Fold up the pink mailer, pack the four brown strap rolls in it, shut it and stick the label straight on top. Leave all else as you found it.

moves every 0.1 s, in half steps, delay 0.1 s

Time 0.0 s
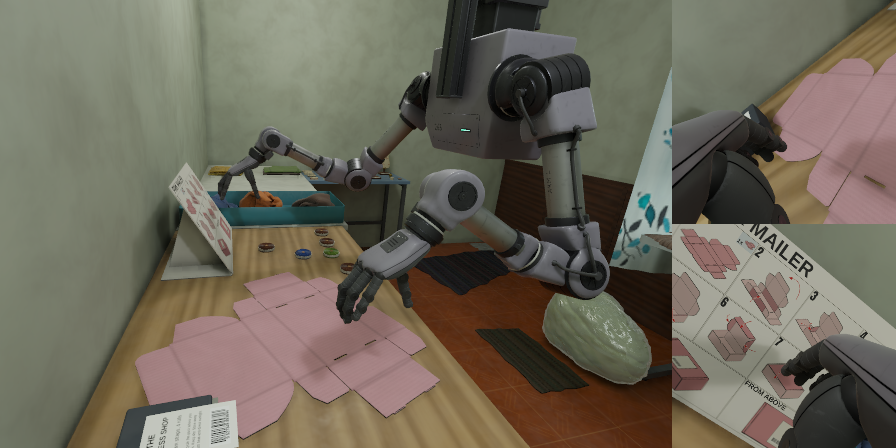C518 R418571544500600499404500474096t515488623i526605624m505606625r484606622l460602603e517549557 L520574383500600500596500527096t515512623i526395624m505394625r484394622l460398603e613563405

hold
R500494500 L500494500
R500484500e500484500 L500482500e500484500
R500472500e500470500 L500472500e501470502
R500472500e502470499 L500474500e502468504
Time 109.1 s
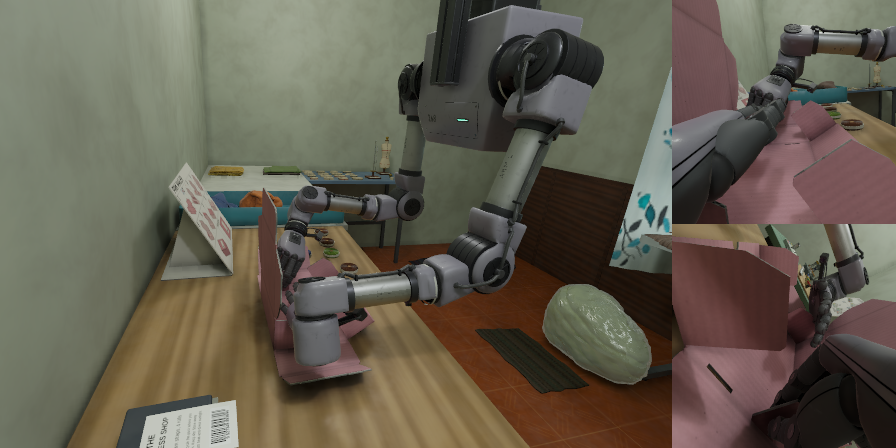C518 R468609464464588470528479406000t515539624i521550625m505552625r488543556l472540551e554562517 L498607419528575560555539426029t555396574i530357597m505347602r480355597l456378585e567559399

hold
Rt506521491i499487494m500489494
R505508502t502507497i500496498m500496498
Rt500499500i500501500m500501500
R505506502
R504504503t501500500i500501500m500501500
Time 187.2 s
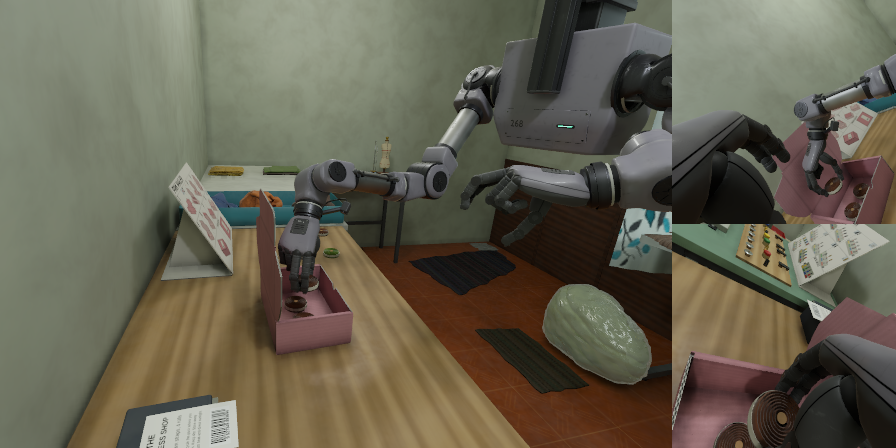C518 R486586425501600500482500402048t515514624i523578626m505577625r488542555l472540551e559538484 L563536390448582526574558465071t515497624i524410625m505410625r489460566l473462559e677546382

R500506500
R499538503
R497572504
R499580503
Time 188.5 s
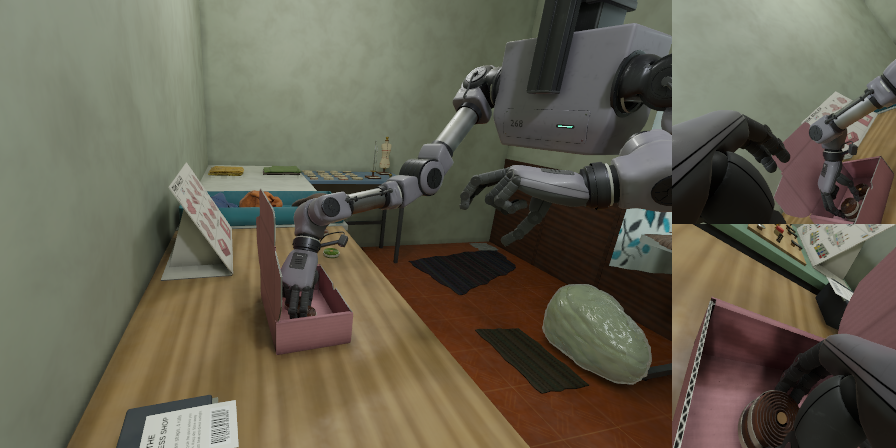C518 R486607426500600500482500402048t515514624i523578626m505577625r488542555l472540551e556536485 L563536390449582526574558465071t515497624i524410625m505410625r489460566l473462559e677546382

Rt500499500i500501500m500501500
hold
Rt501500500i500501500m500501500
Rt500499500i500501500m500501500
Rt500496500i501506500m500505500r500500501
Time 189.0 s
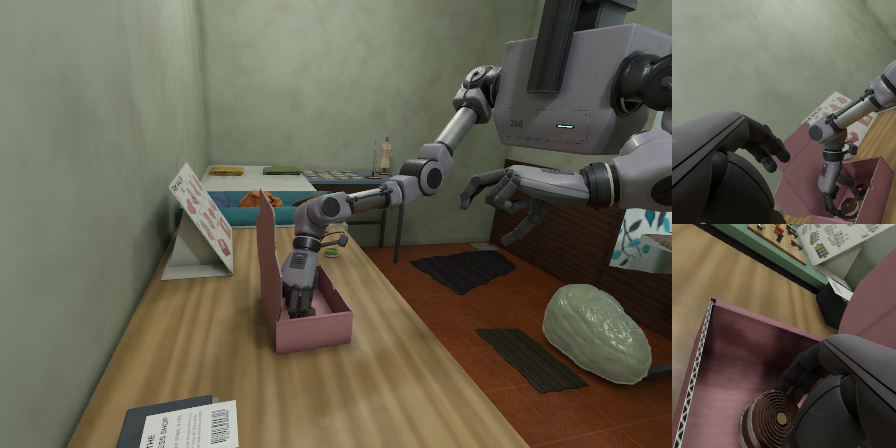C518 R486607426500600500482500402053t515511625i523579626m505579626r488542555l472540551e556536485 L563536390449582526574558465071t515497624i524410625m505410625r489460566l473462559e677546382

Rt500492500i501509500m500509500r500498505l500499504
Rt500492500i501510500m500510500r500499505
Rt500495500i501506500r500499505l500499505
Rr500499506l500499505
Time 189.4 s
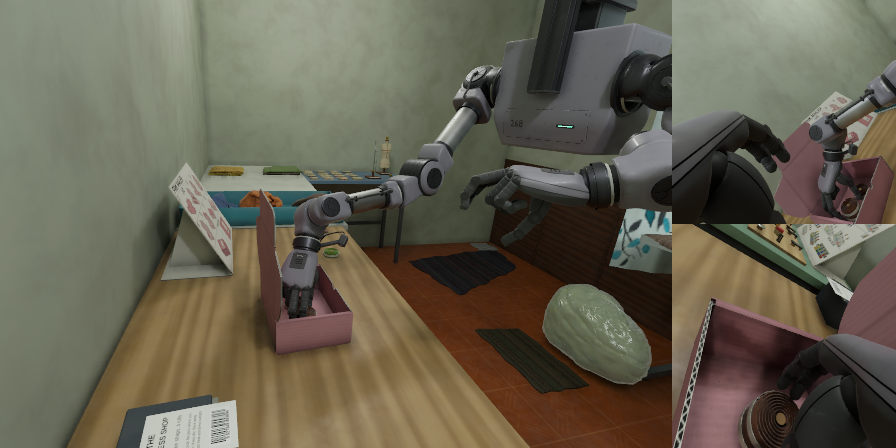C518 R486607426500600500482500402068t515505625i524588626m505587626r488541559l473539554e556536485 L563536390449582526574558465071t515497624i524410625m505410625r489460566l473462559e677546382

hold
hold
Rt500501500r500500502l500500501
R500476500r500500501
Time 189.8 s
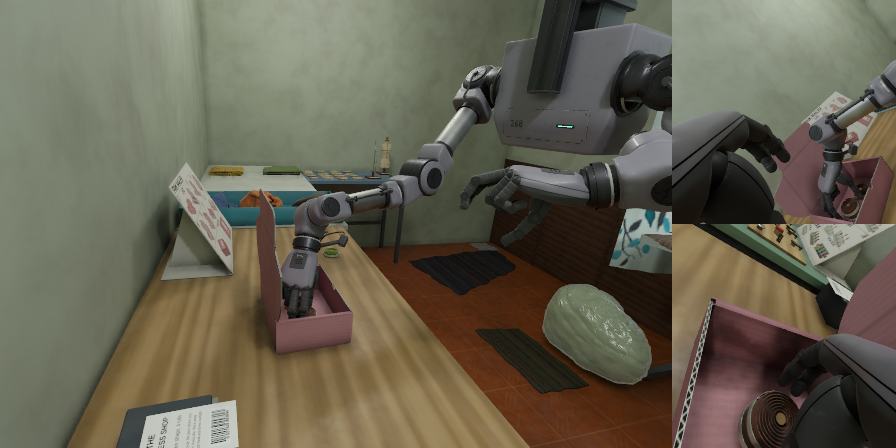C518 R486607426500600500482500402072t515503625i524590626m505590626r489540565l473538559e556536485 L563536390449582526574558465071t515497624i524410625m505410625r489460566l473462559e677546382

R500434500
R497406508
R495400522
R491424551500502500500
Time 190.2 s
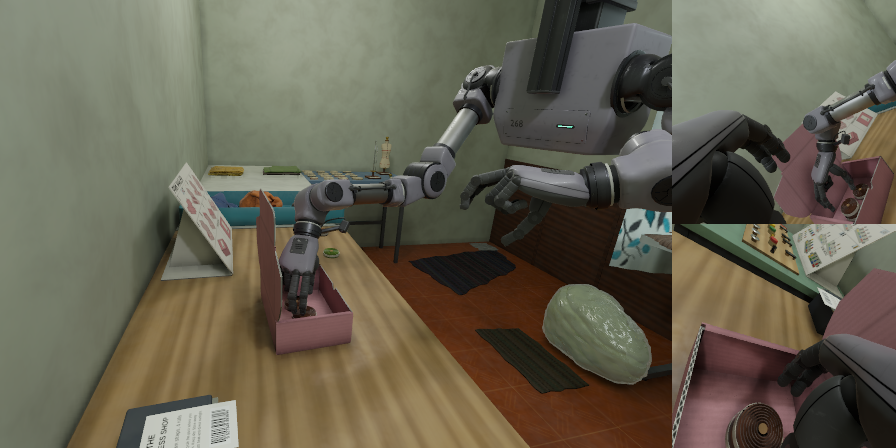C518 R486595426500600500482500402072t515503625i524590626m505590626r489540566l473538559e558539486 L563536390449582526574558465071t515497624i524410625m505410625r489460566l473462559e677546382

R485458580
R481488602
R479496607
R479498607
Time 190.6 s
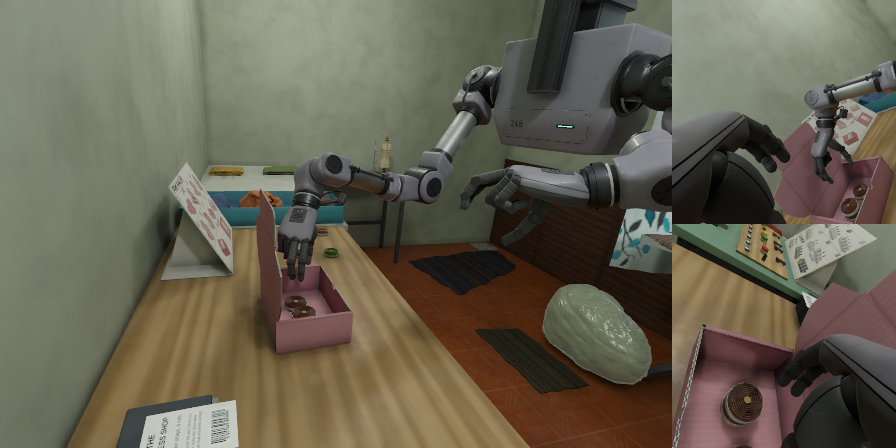C518 R483585441500600500481500402072t515503625i524590626m505590626r489540566l473538559e559544495 L563536390449582526574558465071t515497624i524410625m505410625r489460566l473462559e677546381

R482500603
R481500606
R479500607
R480500604
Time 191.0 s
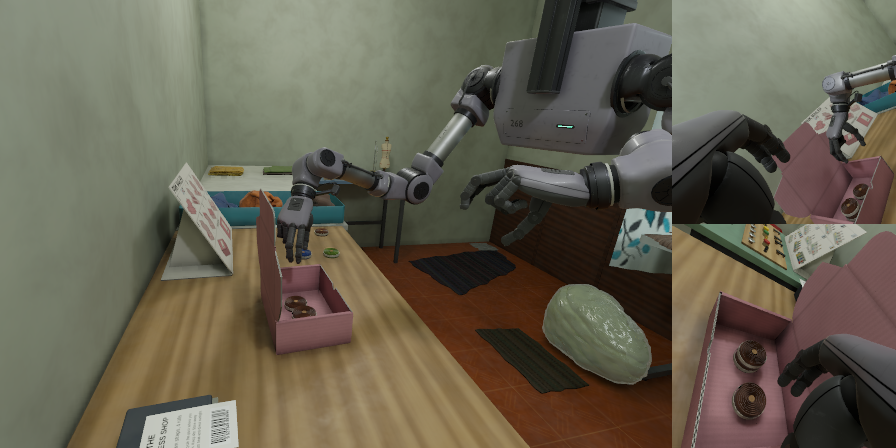C518 R479584464500600500481500402072t515503625i524590626m505590626r489540566l473538559e556547513 L563536390449582526574558465071t515497624i524410625m505410625r489460566l473462559e677546381

R486500606
R493504607
R497508607
R505508606
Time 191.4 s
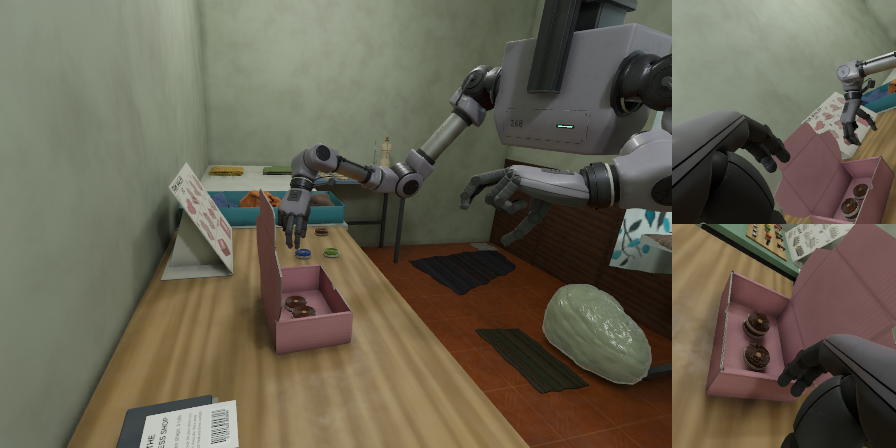C518 R476584486500600500481500402072t515503625i524590626m505590626r489540566l473538559e553547534 L563536390449582526574558465071t515497624i524410625m505410625r489460566l473462559e677546381

R511510608
R514512606
R515512603
R516512605
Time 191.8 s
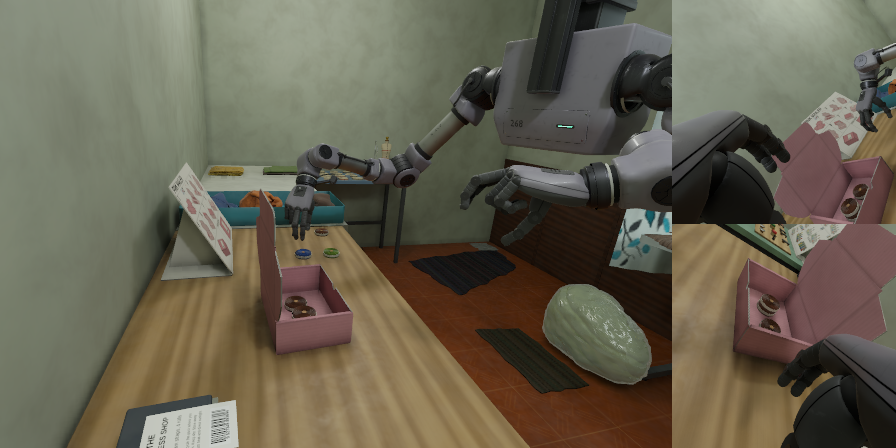C518 R478587511500600500481500402072t515503625i524590626m505590626r489540566l473538559e557540561 L563536390449582526574558465071t515497624i524410625m505410625r489460566l473462559e677546381

R514512606
R514512606
R514512606
R517514607
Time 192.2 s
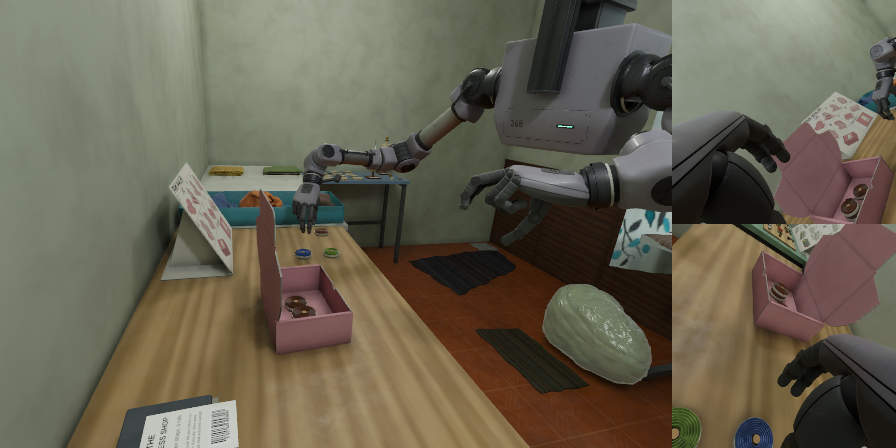C518 R480589530500600500481500402072t515503625i524590626m505590626r489540566l473538559e560532576 L563536390449582526574558465071t515497624i524410625m505410625r489460566l473462559e677546381

R516512605
R516512605
R516512605
R516512605
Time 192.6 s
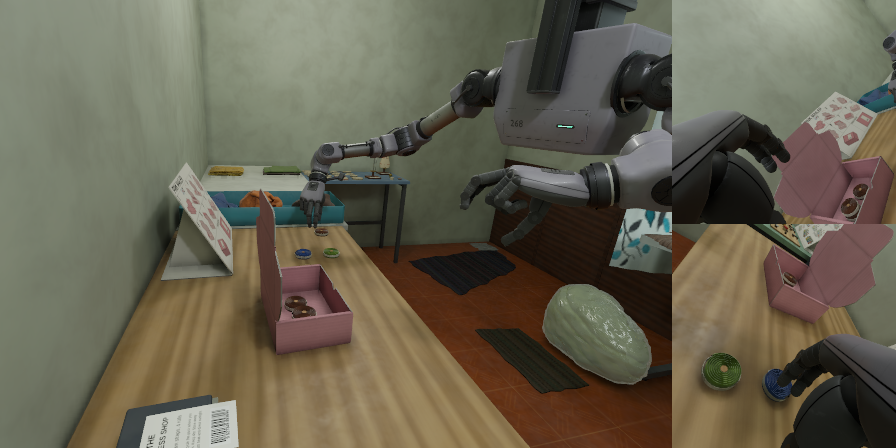C518 R484591553500600500481500402072t515503625i524590626m505590626r489540566l473538559e562519589 L563536390448582526574558465071t515497624i524410625m505410625r489460566l473462559e677546381

R516512605
R515512603
R516512605
R512508583
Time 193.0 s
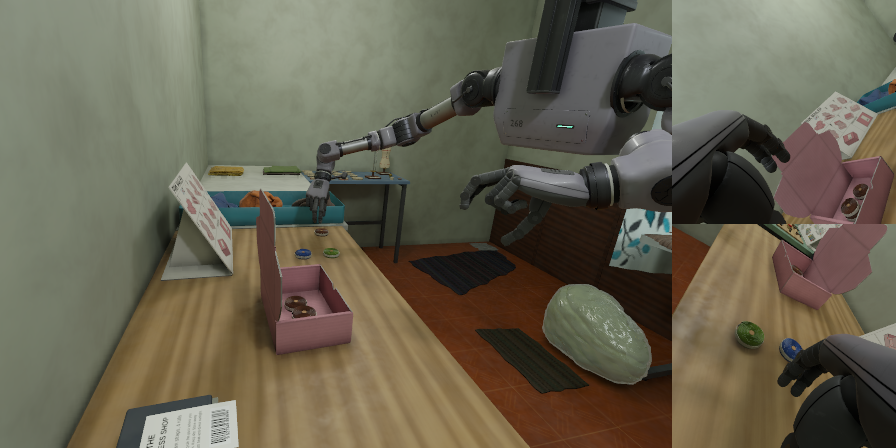C518 R487594575500600500481500402072t515503625i524590626m505590626r489540566l473538559e561512593 L563536390448582526574558465071t515497624i524410625m505410625r489460566l473462559e677546381

R505504540502498499500
R502502508
hold
hold
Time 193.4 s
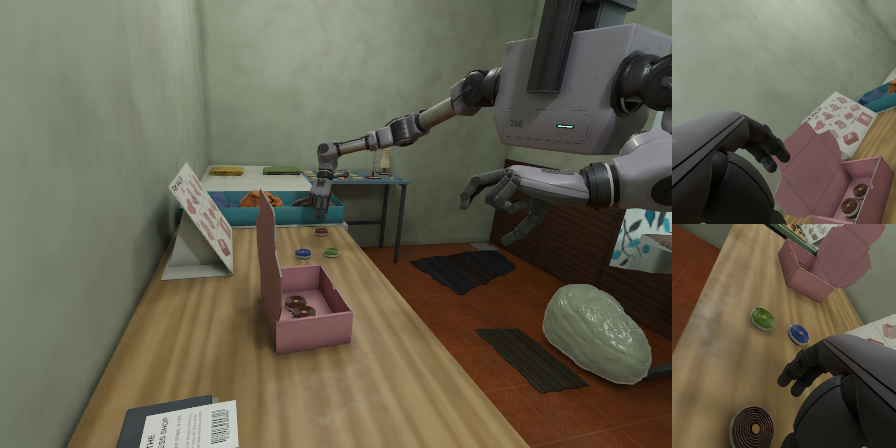C518 R488595586500600500482500402072t515503625i524590626m505590626r489540566l473538559e560513591 L563536390449582526574558465071t515497624i524410625m505410625r489460566l473462559e677546382

R495540494
R490578487
R492588482
R496564491
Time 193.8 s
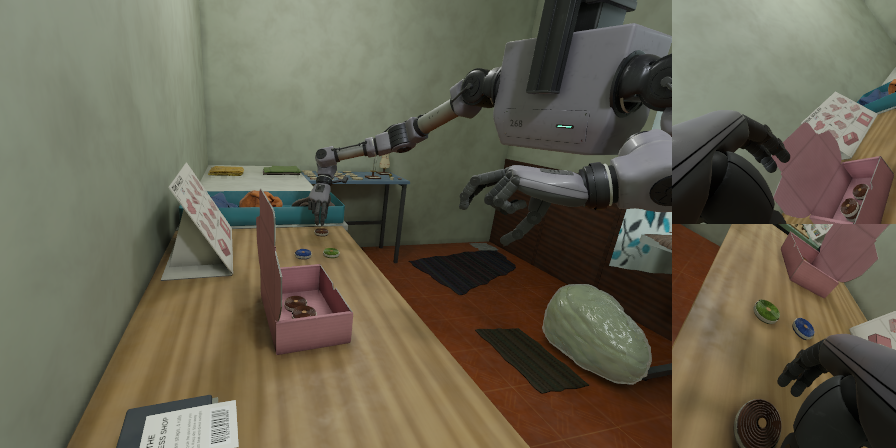C518 R487605585500600500482500402072t515503625i524590626m505590626r489540566l473538559e553523580 L563536390449582526574557465071t515497624i524410625m505410625r489460566l473462559e677546382

R498536496
R500514496
R500504500
hold
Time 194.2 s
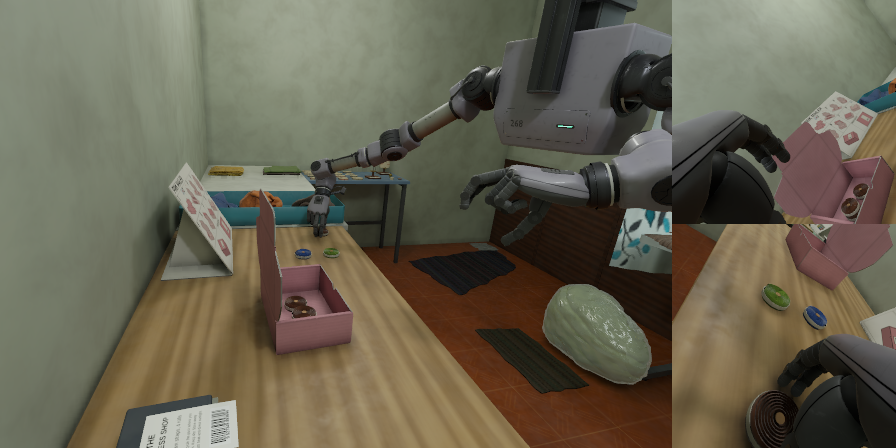C518 R487612584500600500482500402072t515503625i524590626m505590626r489540566l473538559e549524573 L563536390448582526574558465071t515497624i524410625m505410625r489460566l473462559e677546382

hold
Rt500501500i500499500m500498500
Rt500504500i500496500m500495500
hold
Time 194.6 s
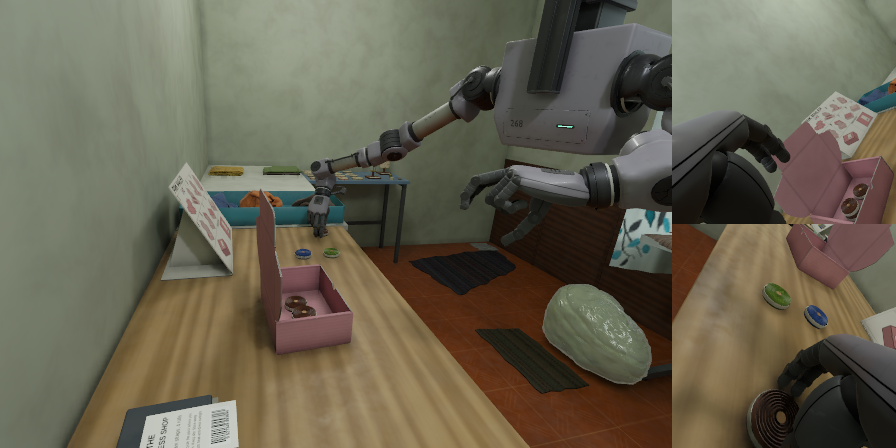C518 R487612584500600500482500402070t515504625i524590626m505589626r489540566l473538559e548524573 L563536390449582526574558465071t515497624i524410625m505410625r489460566l473462559e677546382

Rt500504500i500496500m500495500
Rt500504500i500496500m500495500
Rt500504500i500496500m500495500
Rt500504500i500496500m500495500
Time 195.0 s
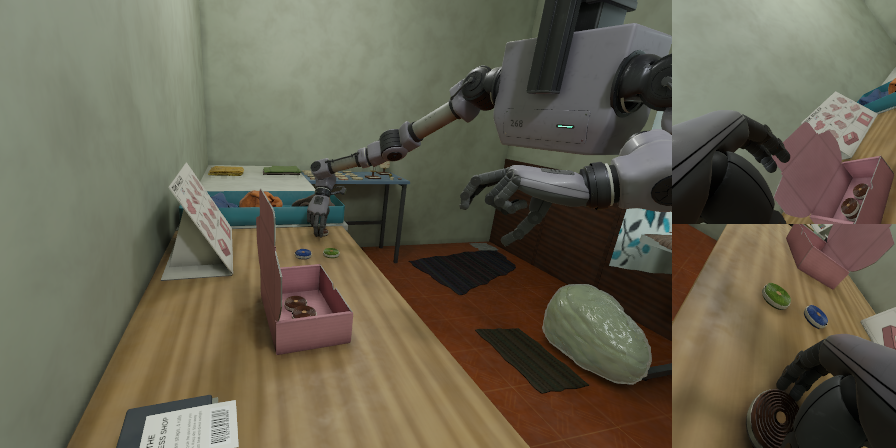C518 R487612584500600500482500402060t515509625i524585626m505583626r489540566l473538559e548524573 L563536390449582526574558465071t515497624i524410625m505410625r489460566l473462559e677546382

Rt500504500i500496500m500495500
Rt500504500i500495500m500494500
Rt500504500i500495500m500494500
Rt499499500i500495500m500500499
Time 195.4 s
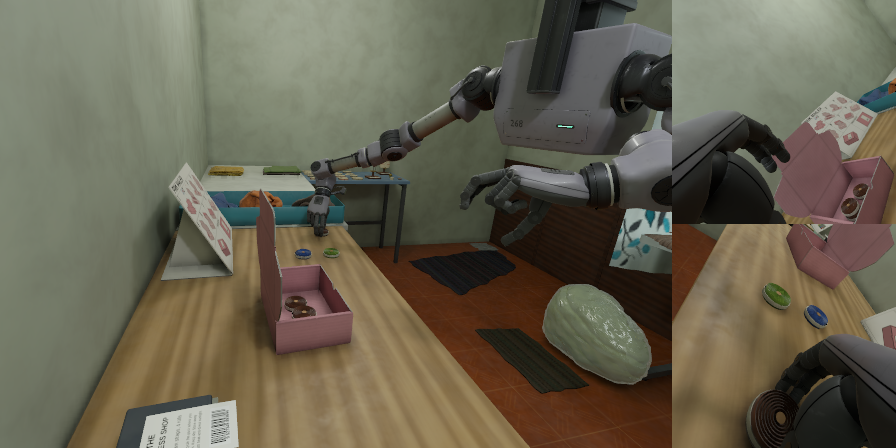C518 R487612584500600500482500402052t516512625i523580626m505578626r489540566l473538559e548524573 L563536390449582526574558465071t515497624i524410625m505410625r489460566l473462559e677546382

Rt500501500i500499500m500498499
Rt500510499i500497499m500495498r500500499l500500499
Rt501519498i500494499m500491498r500500497l500500497
R498496501t502524496i499490498m500489497
